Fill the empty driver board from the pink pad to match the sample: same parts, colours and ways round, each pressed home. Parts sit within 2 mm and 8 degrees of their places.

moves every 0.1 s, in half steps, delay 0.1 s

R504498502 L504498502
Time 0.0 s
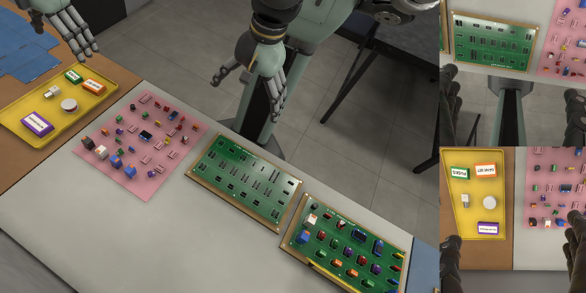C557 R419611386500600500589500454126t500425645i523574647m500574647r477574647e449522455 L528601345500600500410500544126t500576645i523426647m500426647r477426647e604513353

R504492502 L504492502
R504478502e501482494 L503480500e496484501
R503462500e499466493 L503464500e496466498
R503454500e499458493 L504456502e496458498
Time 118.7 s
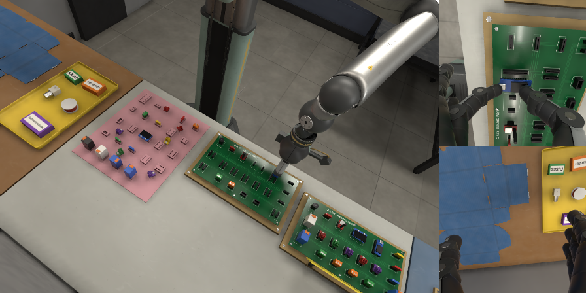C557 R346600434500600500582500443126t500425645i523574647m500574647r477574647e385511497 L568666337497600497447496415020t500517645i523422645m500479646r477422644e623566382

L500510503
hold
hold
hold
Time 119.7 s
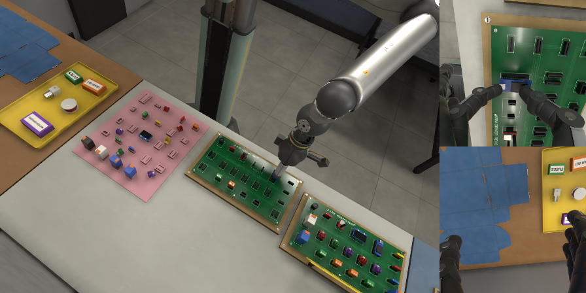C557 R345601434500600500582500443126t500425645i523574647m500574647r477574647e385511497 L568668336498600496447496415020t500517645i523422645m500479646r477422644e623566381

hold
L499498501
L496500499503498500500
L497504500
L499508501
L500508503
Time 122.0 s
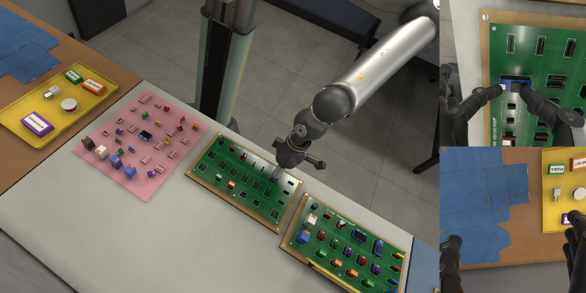C557 R345600434500600500582500443126t500425645i523574647m500574647r477574647e385511497 L567671336498600498448497415020t500517645i523419644m500479646r477419644e621566378

Lt500508500i500487491r500487491
Lt500508500i500490492m500496501r500491492
Lt500506500m500495501
Lt500502500r500497498
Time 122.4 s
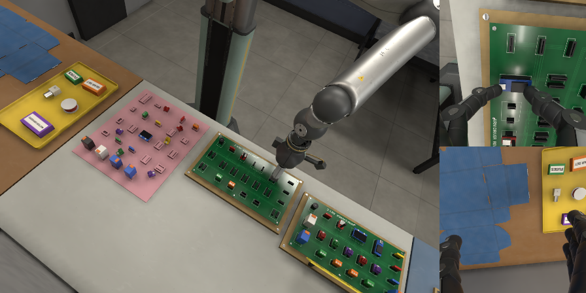C557 R345600434500600500582500443126t500425645i523574647m500574647r477574647e385511497 L567671336498600498448497415026t500523645i523403634m500479646r477402633e621566378

Lt500499500
Lm500496502r500496496
L501498501m500499501
L501496501m500501500
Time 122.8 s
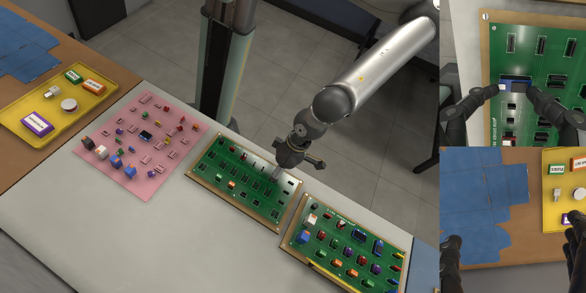C557 R345601434500600500582500443126t500425645i523574647m500574647r477574647e385511497 L567671336498600498448497415033t500525645i523398629m500475647r477400631e621566378

L499492501m500503499
L499488501
L496482502
L490476502
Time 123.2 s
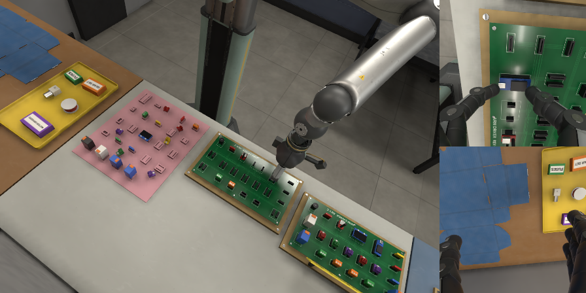C557 R345601434500600500582500443126t500425645i523574647m500574647r477574647e385511497 L567670336498600498448497415031t500525645i523398629m500476647r477398629e621566379

L473476503500496500500
R500500503 L452480499501490501500
L433488499503484500500
L418494498503478500500
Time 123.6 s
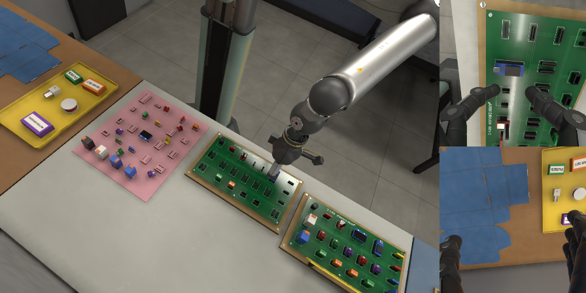C557 R346600434500600500582500443126t500425645i523574647m500574647r477574647e385511497 L561665336498600498451497413030t500525645i523398629m500477646r477398629e619564376

L404496499503474500500
L390498499503472500500
L384498499504472501500
L381498497503470503500
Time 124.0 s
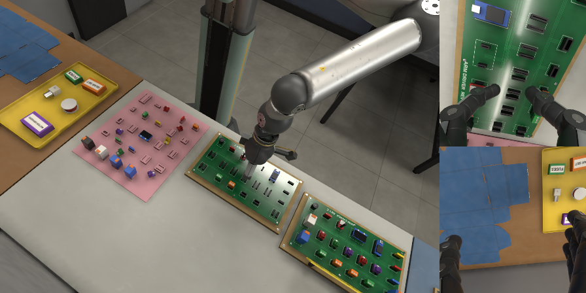C557 R345601434500600500582500443126t500425645i523574647m500574647r477574647e385511497 L541665335499600500468499405030t500525645i523398629m500477646r477398629e603562361

L380498498503470500500
L382498498503472500500
L381500500503472500500
Re498502493 L381500497503472500500e383498471
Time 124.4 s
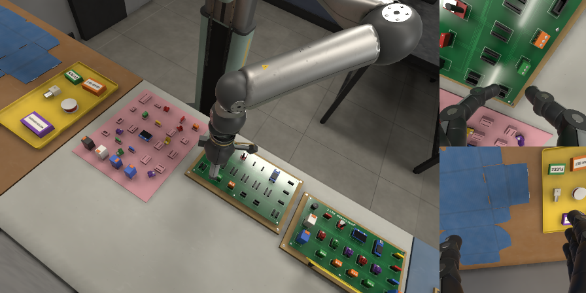C557 R345601434500600500582500443126t500425645i523574647m500574647r477574647e385511497 L518665335499600502487502401030t500525645i523398629m500477646r477398629e581561350

L387498496503472500500e386500480
L389498496501472501500e392506488
L401502499503472500500
L415506498503472500500
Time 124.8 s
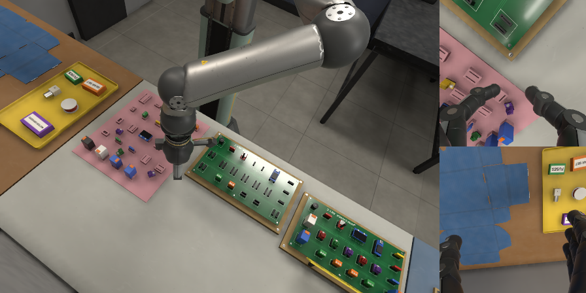C557 R345601434500600500582500443126t500425645i523574647m500574647r477574647e385512498 L489665334498600504511504401030t500525645i523398629m500477646r477398629e556562345

L438514500503476500500
L457522499501480501500
L482524499501486501500
L494520500
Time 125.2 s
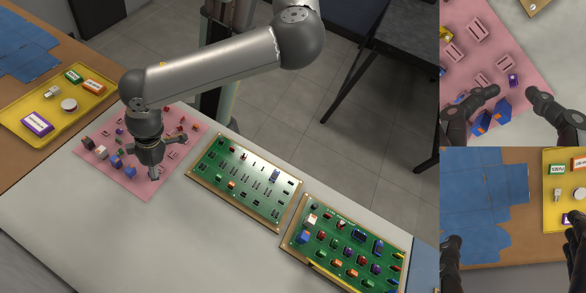C557 R345601434500600500582500443126t500425645i523574647m500574647r477574647e385511498 L474668334498600506529507405030t500525645i523398629m500477646r477398629e541566346

L503512500
hold
hold
hold
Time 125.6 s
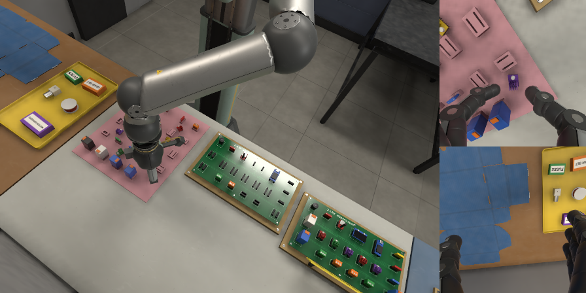C557 R345601434500600500582500443126t500425645i523574647m500574647r477574647e385511498 L473671333497600507532507405030t500525645i523398629m500477646r477398629e540568346

hold
hold
L504500501
L506500500
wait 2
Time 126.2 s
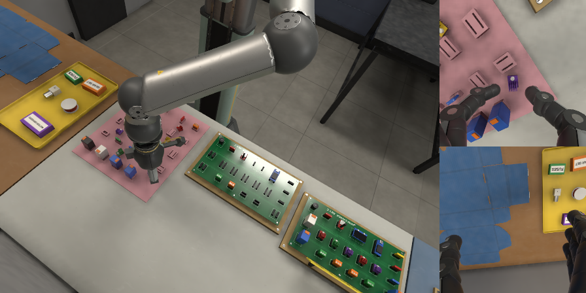C557 R345601434500600500582500443126t500425645i523574647m500574647r477574647e385511498 L473671333497600506532507405030t500525645i523398629m500477646r477398629e540568346

hold
L499508501500488500500t500497500m500503500
L496518502500478500500t500496500m500505500
L497522503500476500500
L499520501500480500500i500501501m500505499r500500501
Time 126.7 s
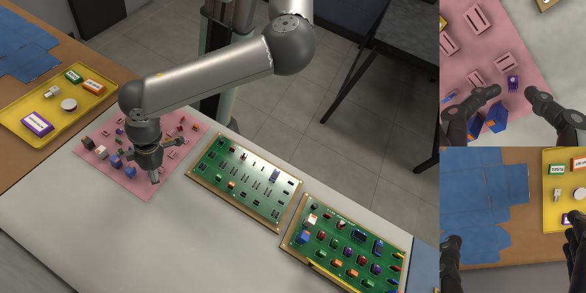C557 R345601434500600500582500443126t500425645i523574647m500574647r477574647e385511498 L473673333497600506539507408027t500523644i523398629m500479646r477398629e540570346

L500518503t500491497i500504504m500514495r500503503
L501512501t500501500i500499500m500501500r500499500
L501504501t500496499i500502501m500506498r500502502
Lt500502502i500499499m500493503r500499499
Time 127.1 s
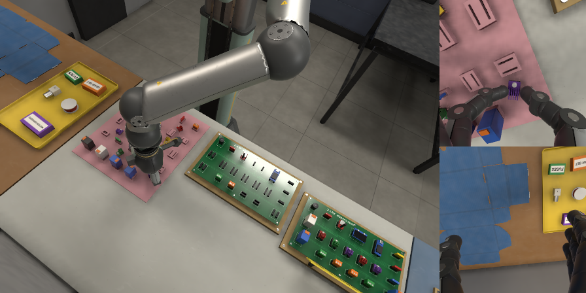C557 R345601434500600500582500443126t500425645i523574647m500574647r477574647e385511498 L472677333497600506547507412012t500518643i523399630m500488644r477399630e539573347

Li500498498
Lt500502501r500498498
Lt500499500m500501500
Lt500496500m500505500
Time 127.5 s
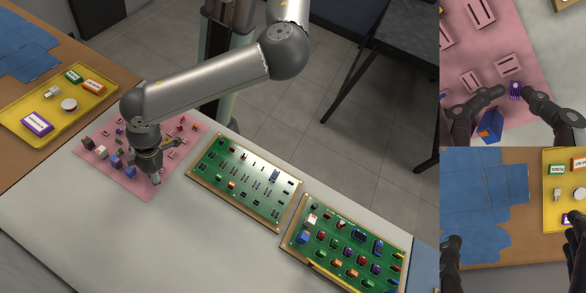C557 R345601434500600500582500443126t500425645i523574647m500574647r477574647e385511498 L472678333497600506547507412020t500520645i523400631m500482647r477400631e539573347

Lt500495500
Lm500505500
Lt500495500m500505500
Lt500495500m500505500
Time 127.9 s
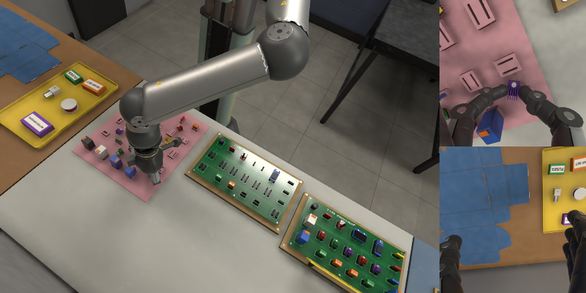C557 R345601434500600500582500443126t500425645i523574647m500574647r477574647e385511498 L472678333497600506547507412010t500515645i523400631m500487647r477400631e539573347

Lt500496498i500498498m500507497r500498498
Lt500489494i500501500m500519490r500501500
Lt500481490i500504503m500529482r500504503
Lt500479489i500506505m500530481r500506505
Li500505504m500530483r500505504
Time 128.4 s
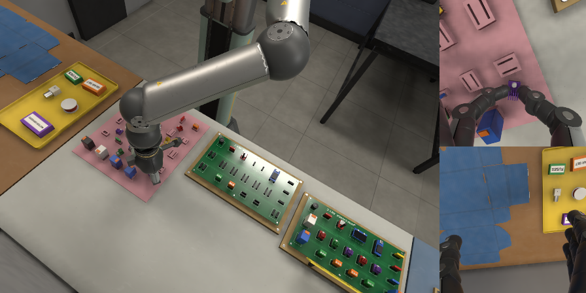C557 R345601434500600500582500443126t500425645i523574647m500574647r477574647e385511498 L472678333497600506547507412007t500514644i523402633m500490646r477402633e539573347

L503494500i500504503r500504502
L503486500t500480490r500503502
L504476501i500503502
L510466501500498500500r500505503
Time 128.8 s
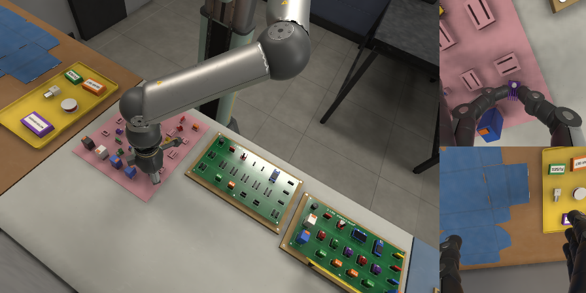C557 R345601434500600500582500443126t500425645i523574647m500574647r477574647e385511498 L472676333497600506547507412006t500513644i523409639m500490646r477410639e539573347

L524460498500496500500
L541458497500492500500
L561460493500488500500i500501501r500503502e561474496
L583468489501484501500r500503502e581478498
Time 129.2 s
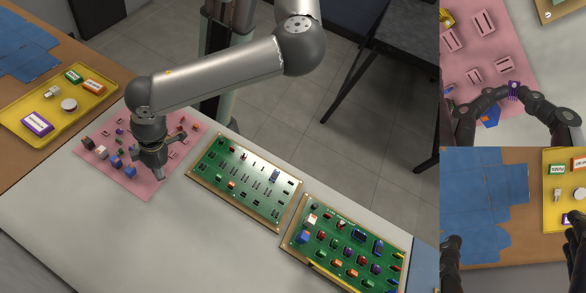C557 R345601434500600500582500443126t500425645i523574647m500574647r477574647e385511498 L475670333496600506549507413006t500513644i523411640m500490646r477414642e546568346

L601480487501482501500e595488503
L614490488500484500500r500501500e598490508
L615494486500484500500e597494516
L615498486500484500500
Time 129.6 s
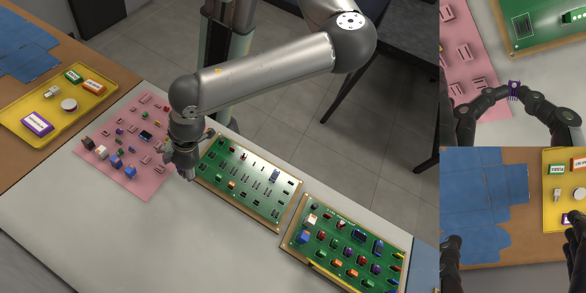C557 R345601434500600500582500443126t500425645i523574647m500574647r477574647e385511498 L494664330495600506559507420006t500513644i523413641m500490646r477417643e567564346

L615498486500484500500i500498499r500502501
L618498486501482499500
L615498486501484499500
L615500486500484500500
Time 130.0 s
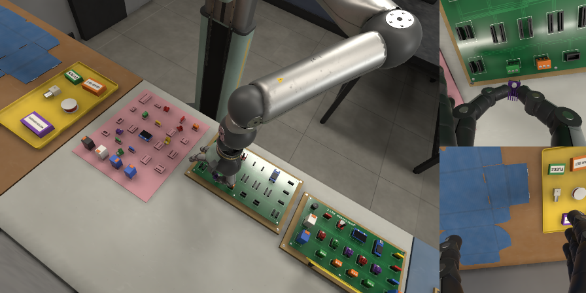C557 R345601434500600500582500443126t500425645i523574647m500574647r477574647e385511498 L523664327494600505570508429006t500513644i523412641m500490646r477418644e589564353

L608500488500482500500
L603500488500482500500
L592502489500484500500
L579508491500484497500
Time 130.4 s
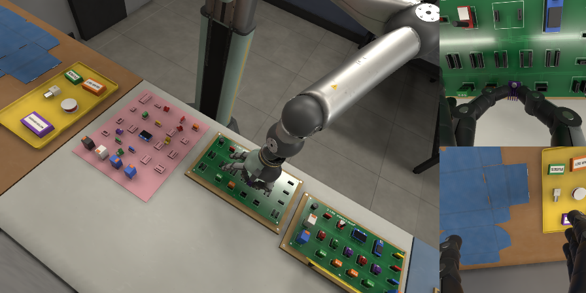C557 R345601434500600500582500443126t500425645i523574647m500574647r477574647e385511497 L544664324493600505578508437006t500513644i523411640m500490646r477419644e605565363

L556516495500486497500
L535522497500490500500
L516520501
L506514503499498499500
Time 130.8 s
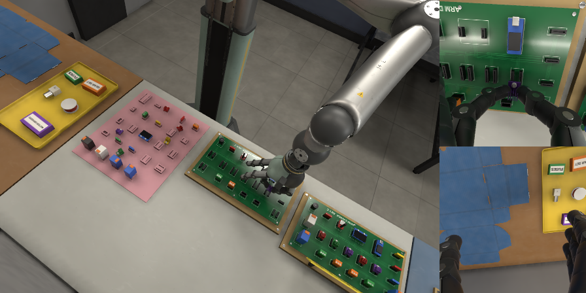C557 R346601434500600500582500443126t500425645i523574647m500574647r477574647e385511497 L560668322493600504584508447006t500513644i523411640m500490646r477419644e611565368

L500506503
hold
hold
hold
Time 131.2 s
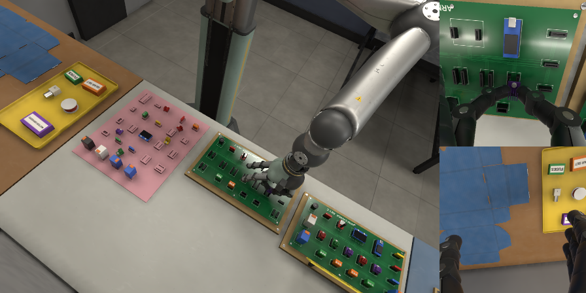C557 R345601434500600500582500443126t500425645i523574647m500574647r477574647e385511497 L560670322493600504585507447006t500513644i523411640m500490646r477419644e611566368

L501498501
hold
L499500501501500501500
L497502503501498501500
L497506503
L499508501
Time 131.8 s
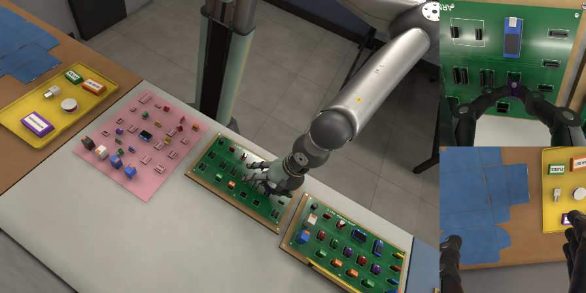C557 R345601434500600500582500443126t500425645i523574647m500574647r477574647e385511497 L560670322493600504585508448006t500513644i523411640m500490646r477419644e611566367

L500510503
L502510504
L503512503
L504516504
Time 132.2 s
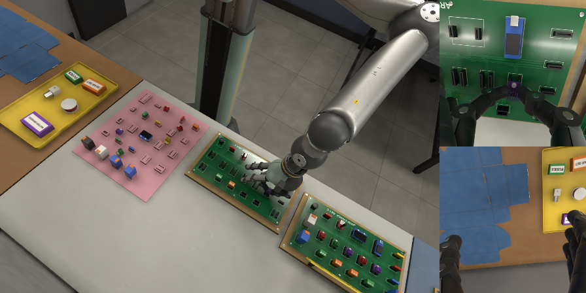C557 R345601434500600500582500443126t500425645i523574647m500574647r477574647e385511497 L560672322493600504585508448005t500513644i523411640m500490646r477419644e610566367

L504518504
L504520504
L504520504
L506524505
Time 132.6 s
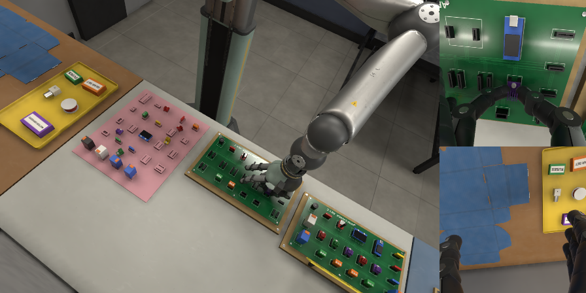C557 R345601434500600500582500443126t500425645i523574647m500574647r477574647e385511497 L560673322493600504585508448005t500513643i523411640m500490646r477419644e610567367

L501500501
hold
L501502501500500500500t500482491m500529483r500501500
hold
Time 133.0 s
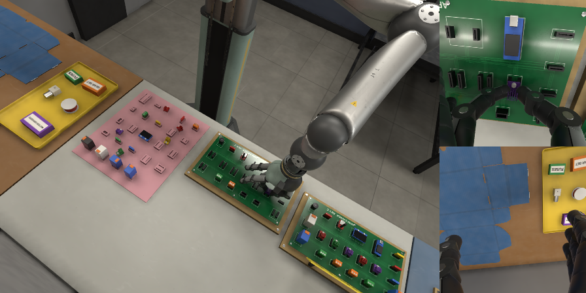C557 R345601434500600500582500443126t500425645i523574647m500574647r477574647e385512497 L560673322493600504585508448005t500513644i523411640m500490646r477419644e610567367

Lt500481491m500530482
Lr500502501
Lt500489496m500518492r500501500
L501504501t500499500m500502500r500499500
Lt500501500m500499500r500499500
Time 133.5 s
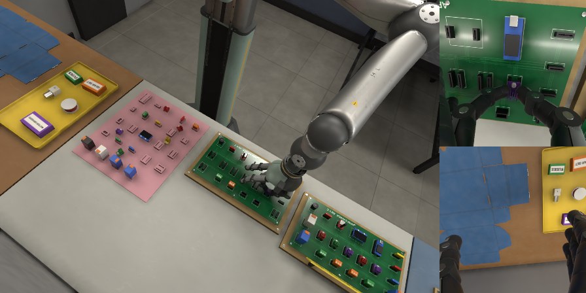C557 R345601434500600500582500443126t500425645i523574647m500574647r477574647e385511497 L560673322493600504585508448007t500513644i523411640m500489646r477421645e610567367

L503502503
Lt500501500
L501500501t500501500m500500499
L500496503t500505500m500497500
L500490503t500511500i500493495m500490500r500489494
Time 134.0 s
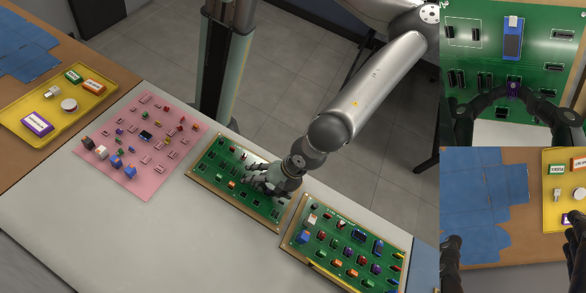C557 R345601434500600500582500443126t500425645i523574647m500574647r477574647e385511497 L560673322493600504585508448010t500515644i523411640m500487646r477420645e610567367

L500482503t500513501i500490492m500489501r500484490
L497470503t500507501m500493500r500484489
L489466509t500502501i500493494m500498500r500487490
L470470521i500493494r500491493
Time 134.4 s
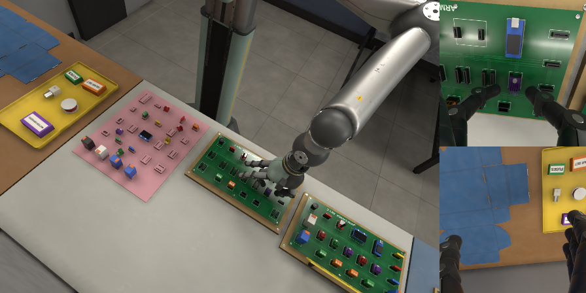C557 R346601434500600500582500443126t500425645i523574647m500574647r477574647e385511497 L559669322493600504585508448030t500525645i523405636m500477646r477406636e611566368

L451478536r500494495
L431486548i500494495
L418494557i500497498r500499499
L408498562i500496496r500499499
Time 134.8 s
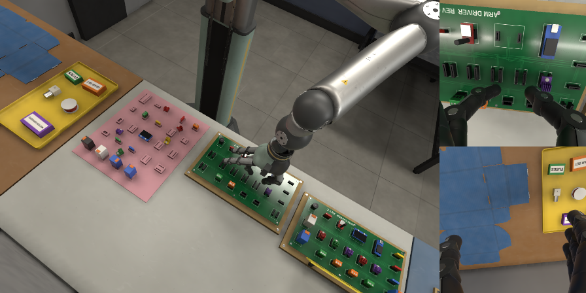C557 R345601434500600500582500443126t500425645i523574647m500574647r477574647e385511497 L548665330493600504585508448029t500524645i523401632m500478646r477399630e610565367

L401498567e447502460
L398498570e439504457
L398496570e427506455
L401498569e419506455
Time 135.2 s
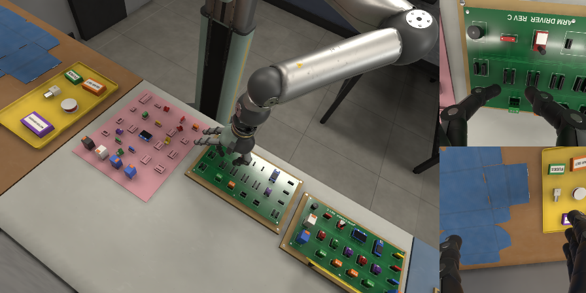C557 R345601434500600500582500443126t500425645i523574647m500574647r477574647e385511497 L529665342493600504585508448029t500524645i523398630m500478646r477398629e600566359

L400498571
L400498568499502501500
L401500569
L401500569500500500500
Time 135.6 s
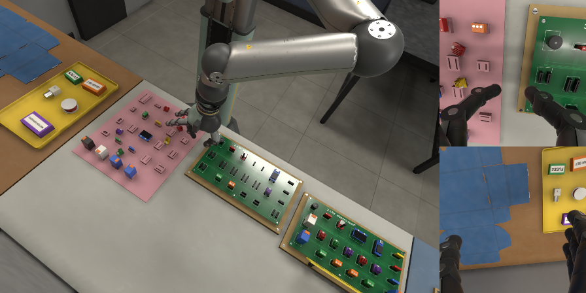C557 R345601434500600500582500443126t500425645i523574647m500574647r477574647e385511497 L504665359493600503585507448029t500524645i523398629m500478646r477398629e580568350

L401498569e372500480
L405498565e369486489
L416500556e387496499
L429506551500500500500e401510507
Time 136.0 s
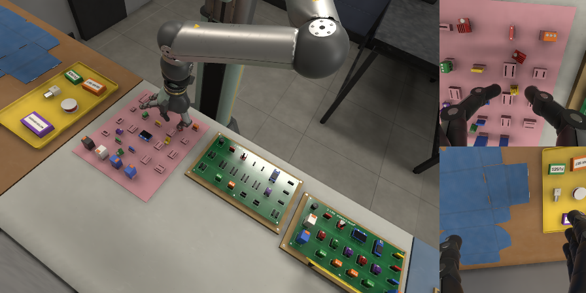C557 R345601434500600500582500443126t500425645i523574647m500574647r477574647e385511497 L485665372494600503585506448029t500524645i523398629m500478646r477398629e554569345

L447512541e423514510
L464520527
L481526515
L495522506
